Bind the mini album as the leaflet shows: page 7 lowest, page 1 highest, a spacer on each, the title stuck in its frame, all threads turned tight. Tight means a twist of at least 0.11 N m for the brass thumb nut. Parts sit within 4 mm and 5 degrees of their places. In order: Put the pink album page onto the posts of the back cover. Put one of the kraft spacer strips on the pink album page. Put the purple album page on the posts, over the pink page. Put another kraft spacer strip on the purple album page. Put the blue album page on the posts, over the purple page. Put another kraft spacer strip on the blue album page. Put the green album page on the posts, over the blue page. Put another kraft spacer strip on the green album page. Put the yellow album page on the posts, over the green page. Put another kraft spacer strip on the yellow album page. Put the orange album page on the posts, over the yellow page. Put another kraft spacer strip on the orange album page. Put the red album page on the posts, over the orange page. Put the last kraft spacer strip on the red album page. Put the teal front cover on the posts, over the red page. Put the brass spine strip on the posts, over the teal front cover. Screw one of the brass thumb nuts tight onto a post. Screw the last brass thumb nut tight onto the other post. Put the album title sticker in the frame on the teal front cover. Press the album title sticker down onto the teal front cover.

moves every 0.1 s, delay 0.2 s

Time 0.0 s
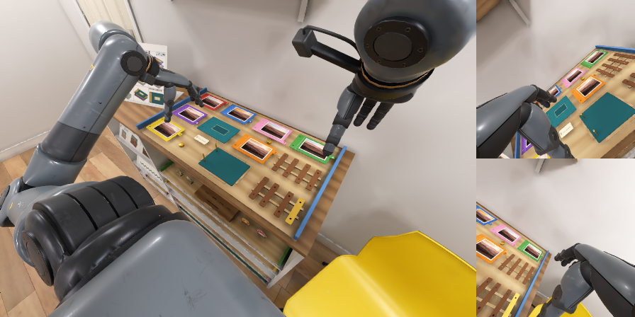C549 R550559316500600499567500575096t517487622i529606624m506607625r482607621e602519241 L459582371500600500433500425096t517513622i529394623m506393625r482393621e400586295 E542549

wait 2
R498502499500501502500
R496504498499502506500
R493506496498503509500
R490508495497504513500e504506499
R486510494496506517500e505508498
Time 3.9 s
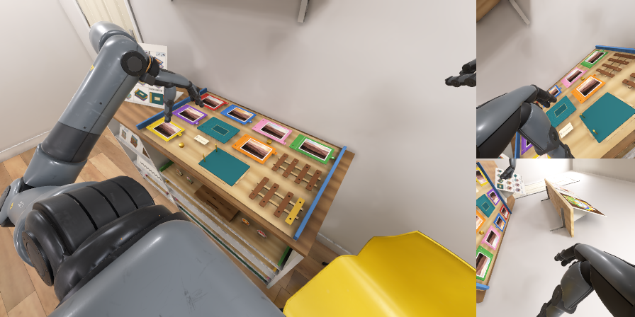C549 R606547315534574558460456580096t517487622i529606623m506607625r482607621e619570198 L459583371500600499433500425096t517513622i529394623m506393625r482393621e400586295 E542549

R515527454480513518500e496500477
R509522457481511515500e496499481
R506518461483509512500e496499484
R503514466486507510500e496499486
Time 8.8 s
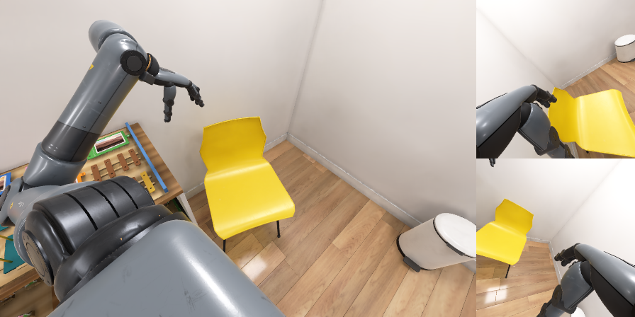C549 R614568275500600500504500600096t517487622i529606623m506607625r482607621e614571177 L459582371500600500433500425096t517513622i529394623m506393625r482393621e400586295 E542549

B470501504
R497498497 B462500507
B454500508
B447500508
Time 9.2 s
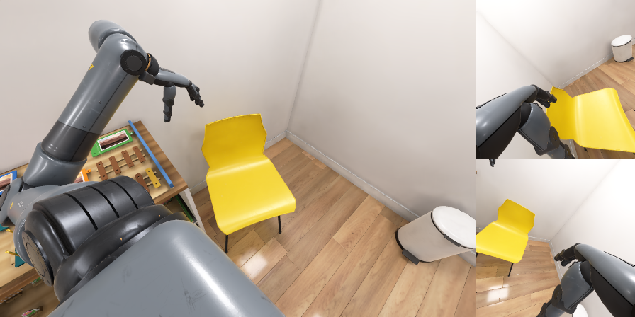C549 R614569275500600500504500600096t517487622i529606623m506607625r482607621e615571178 L459582371500600499433499425096t517513622i529394623m506393625r482393621e401586296 E542549

B442499507
R499499498500500500500 B437499507
B433499505
B431499503
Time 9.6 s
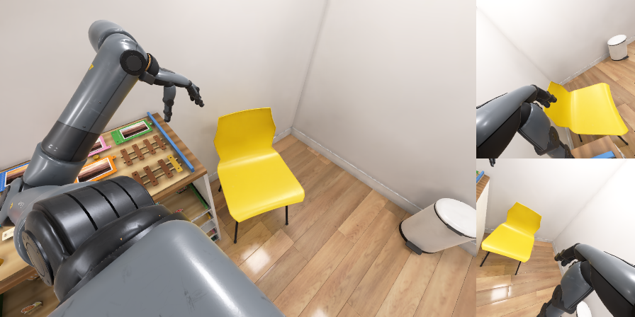C549 R614569275500600500504500600096t517487622i529606623m506607625r482607621e616571179 L459582371500600499433499425096t517513622i529394623m506393625r482393621e402586297 E542549

B431499504
L500500500 B431499503
B432499502
B435499502
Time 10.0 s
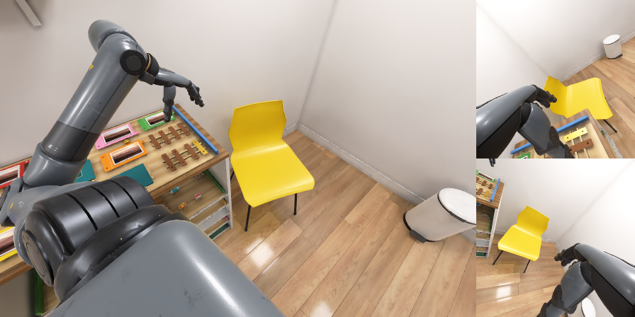C549 R614568275500600500504500600096t517487622i529606623m506607625r482607621e617571180 L459582371500600500433500425096t517513622i529394623m506393625r482393621e403586298 E542549

B439499501
B445499500
R501501501 B451499499
B458499499
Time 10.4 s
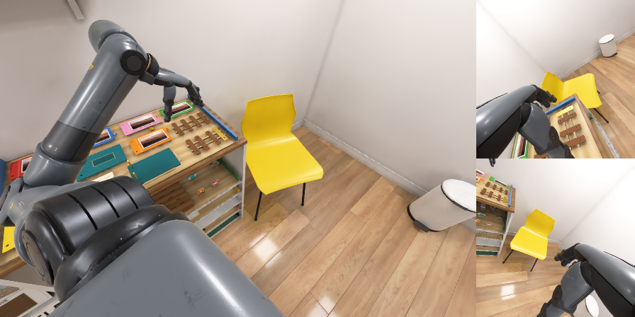C549 R614568275500600500504500600096t517487622i529606623m506607625r482607621e617571180 L459582371500600500433500425096t517513622i529394623m506393625r482393621e403586298 E542549

B465499498
B474499498
B483499498
B492499498
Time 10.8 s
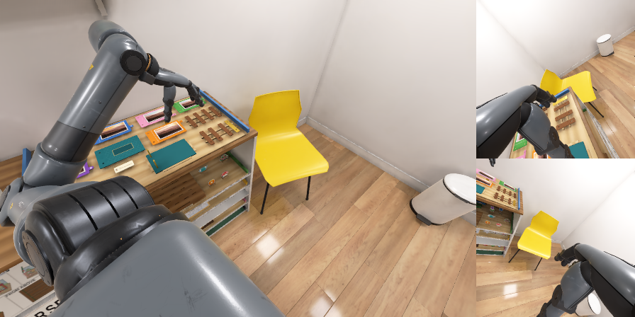C549 R614568275500600500504500600096t517487622i529606623m506607625r482607621e616571179 L459582371500600500433500425096t517513622i529394623m506393625r482393621e401586297 E542549

B500499501
B505499509
B508499520
B511499530
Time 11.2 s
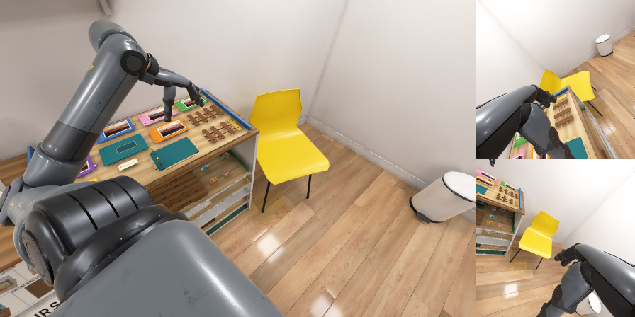C549 R614568275500600500504500600096t517487622i529606623m506607625r482607621e614571177 L459582371500600500433500425096t517513622i529394623m506393625r482393621e400586295 E542549

L498500500 B515499538
R499500502 B518500546
L500501501 B521500554
B524500561
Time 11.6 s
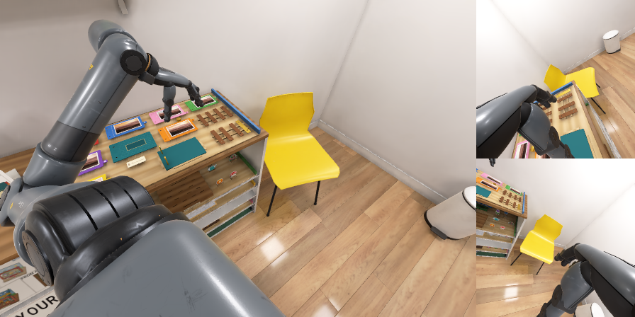C549 R614568275500600500504500600096t517487622i529606623m506607625r482607621e614571175 L459582371500600500433500425096t517513622i529394623m506393625r482393621e401586296 E542549

B527501567
L499500500 B529501575
B531502580
R499500502 B532502583
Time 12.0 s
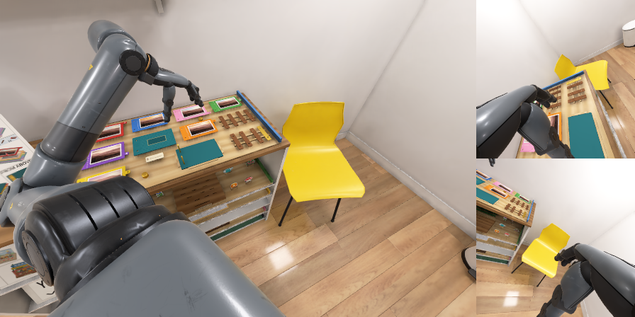C549 R614569276500600500504500600096t517487622i529606623m506607625r482607621e612571173 L458582371500600500433500425096t517513622i529394623m506393625r482393621e401586296 E542549

B533503587
B535503588
B536503589
B535503588
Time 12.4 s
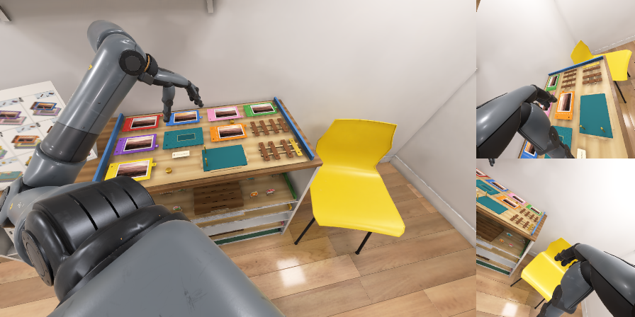C549 R614569276500600500504500600096t517487622i529606623m506607625r482607621e612571172 L458582371500600500433500425096t517513622i529394623m506393625r482393621e401586296 E542549

R500500500500499500500 B535504588
B535504586
R499499500 B534504581
B533503576
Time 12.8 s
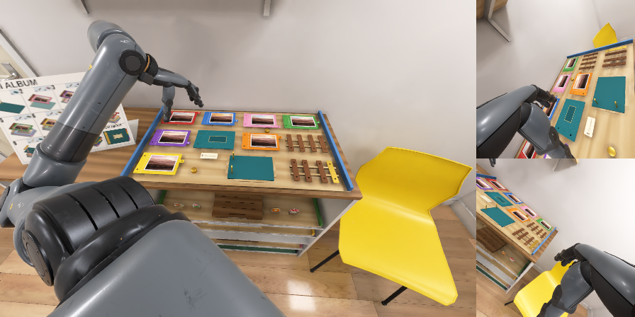C549 R614569276500600500503500600096t517487622i529606623m506607625r482607621e612571172 L458582371500600500433500425096t517513622i529394623m506393625r482393621e401586296 E542549

B531503572
B528503567
B526503562
B524502553
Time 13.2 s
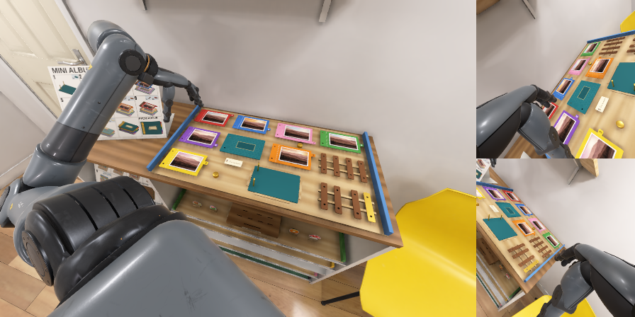C549 R614569276500600500503500600096t517487622i529606623m506607625r482607621e612571173 L458582371500600499433500425096t517513622i529394623m506393625r482393621e401586296 E542549

L500500500 B521502545
R501500498 B518502539
R500500498500501500500 B514502533
B511502525
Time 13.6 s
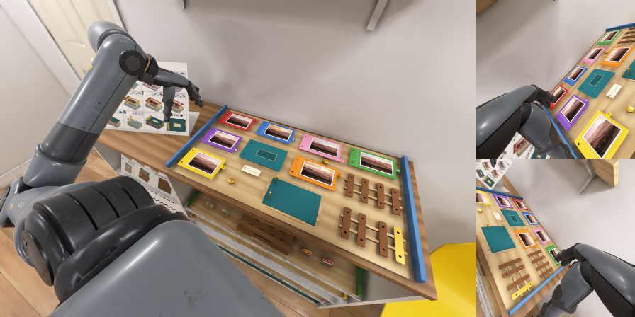C549 R614569276500600500503500600096t517487622i529606623m506607625r482607621e613571175 L458582371500600499433500425096t517513622i529394623m506393625r482393621e400586295 E542549

R499499498 B507501517
L501499500 B504501509
hold
hold
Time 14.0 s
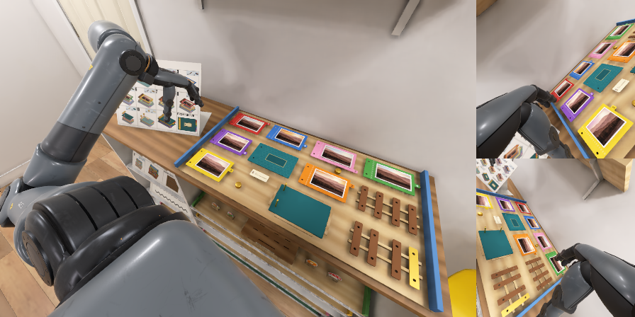C549 R614568275500600500504500600096t517487622i529606623m506607625r482607621e615571177 L459582371500600499433500425096t517513622i529394623m506393625r482393621e400586294 E542549

L500500499
hold
hold
hold
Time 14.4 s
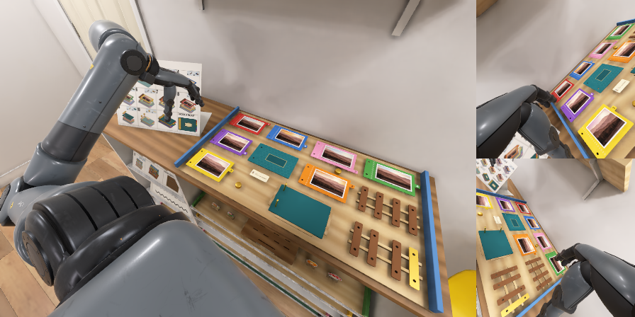C549 R614568275500600500504500600096t517487622i529606623m506607625r482607621e615571177 L459582371500600500433500425096t517513622i529394623m506393625r482393621e400586295 E542549

hold
hold
R500498500 L500498500 B500500500
R500492500e500493500 L500492500e500493500
R500485500e500484499 L500485500e500484499
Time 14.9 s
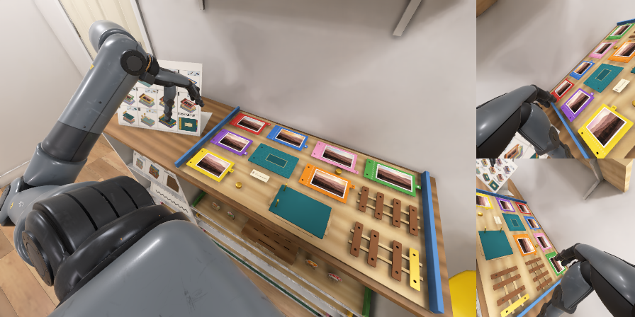C549 R614569275500600500504500600096t517487622i529606623m506607625r482607621e615571177 L459582371500600500433500425096t517513622i529394623m506393625r482393621e400586295 E542549

R500478500e500478500 L500478500e500478500
R500474499e501476502 L500474499e500476502
R500474500e501477501 L500474500e500477502
R500477500e500478500 L500477500e500478501
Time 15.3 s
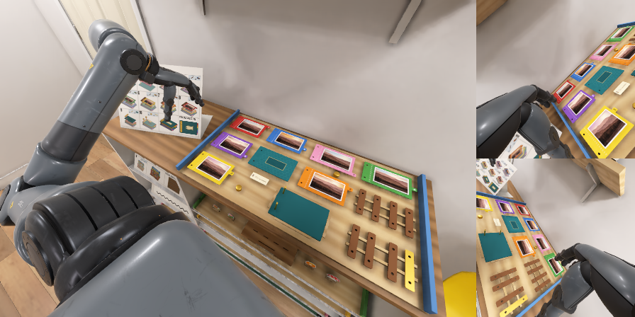C549 R614568275500600500504500600096t517487622i529606623m506607625r482607621e615571177 L459582371500600499433500425096t517513622i529394623m506393625r482393621e400586295 E542549

R500479500e500479500 L500479500e500479500
R500480500e500479500 L500480500e500480500
R500480500e500480500 L500480500e500480500
R500481500e500481499 L500481500e500480499
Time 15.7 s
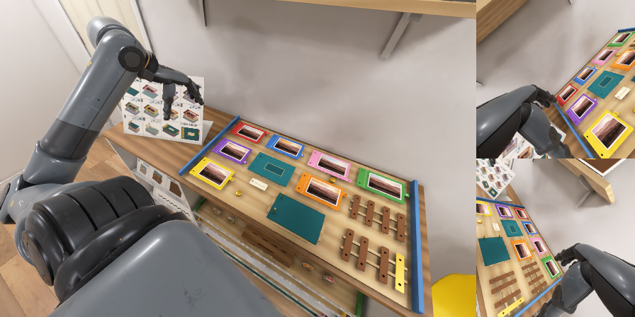C549 R614567275500600500504500600096t517487622i529606623m506607625r482607621e615570178 L459580371500600499433500425096t517513622i529394623m506393625r482393621e400585296 E542549

R500485500e499482498 L500484500e500482497
R500492500e498489498 L500492500e500489497
hold
hold
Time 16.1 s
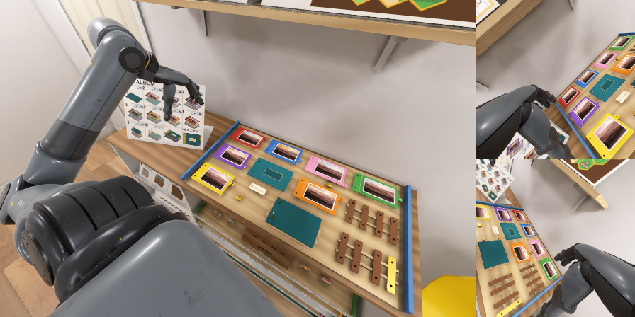C549 R614568275500600500504500600096t517487622i529606623m506607625r482607621e615570177 L459581371500600500433500425096t517513622i529394623m506393625r482393621e400586296 E542549

R500500500
L500499500
hold
E488504
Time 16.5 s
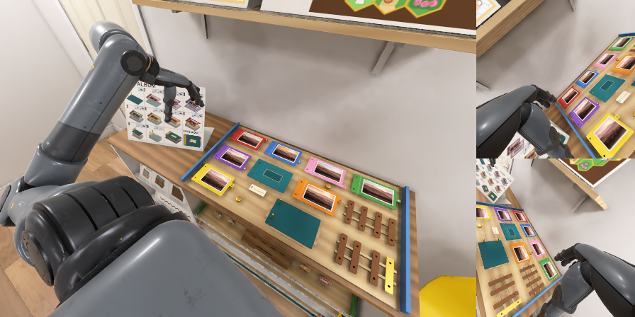C549 R614569275500600500504500600096t517487622i529606623m506607625r482607621e615571177 L459582371500600500433500425096t517513622i529394623m506393625r482393621e400586295 E542549

E462512
E433522
E416527
E421525
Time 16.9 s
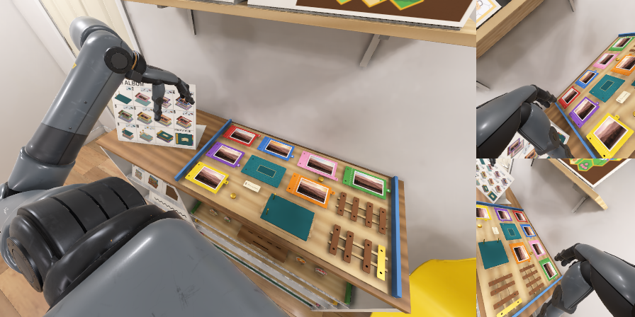C550 R610568285500600500495500600096t517487622i529606623m506607625r482607621e619571187 L447582367500600500440500420096t517513622i529394623m506393625r482393621e395586287 E537550

E447517
hold
hold
hold
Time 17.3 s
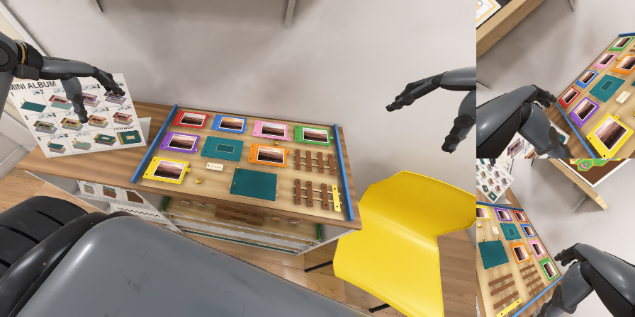C556 R589566316500600500465500594096t517487622i529606623m506607625r482607621e627569226 L409580346500600500467500406096t517513622i529394623m506393625r482393621e384584253 E520556

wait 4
Rm500493500r500498500
Rm500467495r502480501
Ri500499500m500444474r504449488
Rm500447458r505437459
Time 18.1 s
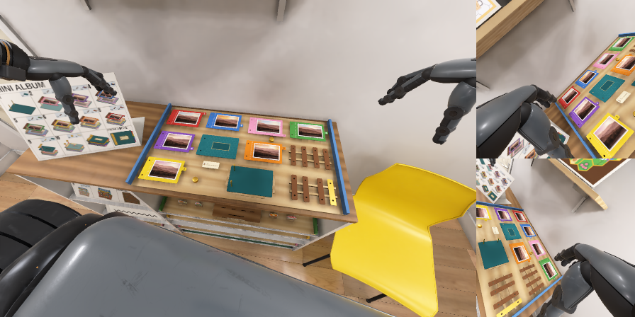C556 R587566318500600500464500593096t517487622i529606623m506606625r482607621e627569228 L407580344500600500469500405096t517513622i529394623m506393625r482393621e383584251 E519556

Rm500470460r503456448
Rm500490477r501483459
Rm500497491r500497484
Rm500499494r500500494
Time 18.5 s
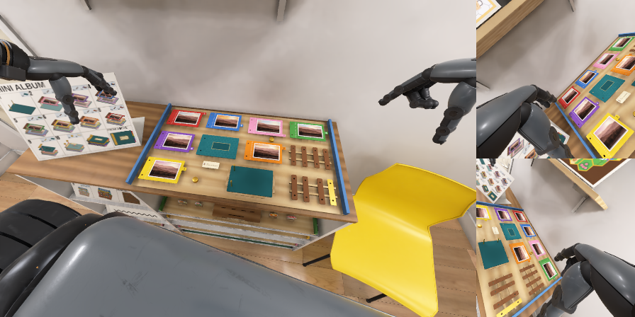C556 R587566318500600500464500593072t517487622i529605624m506546587r487542586e627569228 L407580344500600500469500405096t517513622i529394623m506393625r482393621e383584251 E519556

R499501500t500503501i499492502 L502501501t500498501i500502501m500503500r500503500
R497510500500497500500t500508502i499487502 L509504505t500492502i499508501m500508500r501508500
R493522500500493500500t500511502i499484499 L518508511500499500500t500489501i499511501m500512500r501512500
R489535501500490500500t500510501i499488495 L530512518t500490501i499511500m500512500r501512500
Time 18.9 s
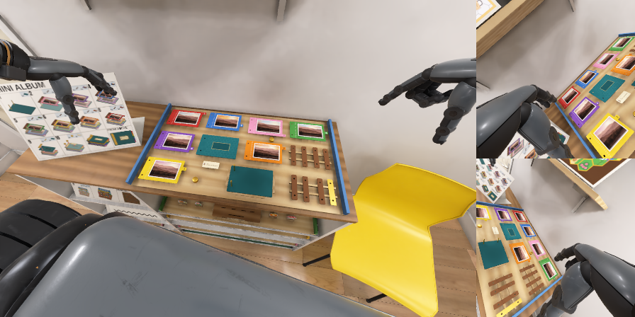C556 R587566318500600500464500593070t517487622i529604624m506544576r487540568e627569228 L408580344500600500469500405096t517512622i529394624m506393625r482394621e383584251 E519556

R486545502500487500500t500510498i499490489 L539516523500498500500t500489500i499510500m500511500r501511500
R485549502500485500500t500510493i499489486 L542518525t500492501i500504501m500502500r501506500
R485549501500485500500t500511488i499489489 L542519525501498500500t500499500i500502500m500501500r500501500
R484549500500486500500t500512486i499490494 L542519525t500499500i500501500m500501500r500501500
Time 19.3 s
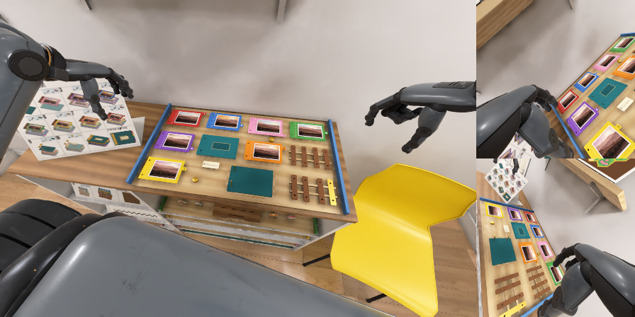C556 R583580318500600500450500587048t517500624i527585620m506544575r487540567e625576226 L419585351500600499470499404076t517500624i528408625m506408625r483408621e382581257 E519556

R484550501500486500500t500511489i499492498 L543518523501498499500t500489500i500507500m500505500
R484549501500485500500t500511494i500496499 L544519521t500500499i500501500m500502500
R484549501500485500500t500502500 L545521519501498500500t500497500i500502500m500502500
R485549501500486500500t500505499i499493498m500500498r500500498 L545522516501498500500t500504500i500498500
